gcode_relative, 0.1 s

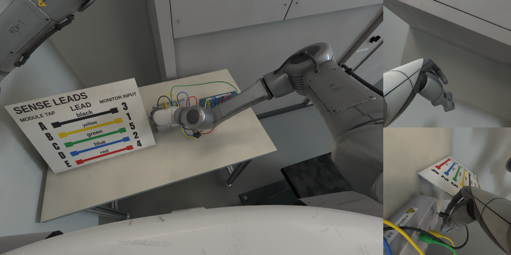R 579 77 109, 81 21 -54, -24 97 2, 0, tips 18 40 122, 20 61 123, 7 49 67, -11 47 60. L 704 250 549, 51 50 -70, -85 18 -49, 13, tips 16 -30 122, 18 -71 124, 6 -47 80, -11 -44 71. Base. Head -7 58. Camera 125 -7 697, 52 -6 -85, -12 -99 0

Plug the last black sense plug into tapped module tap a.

T1 G91 G1 X0.6 Y-0.2 Z-3.4 A0.5 B-0.2 C-0.1 S0.0
T1 M100 (thumb) 0.0 -2.0 0.0
T1 M100 (index) 0.0 2.0 1.0
T2 G91 G1 X0.0 Y0.0 Z0.0 A0.0 B0.0 C0.0 S13.5
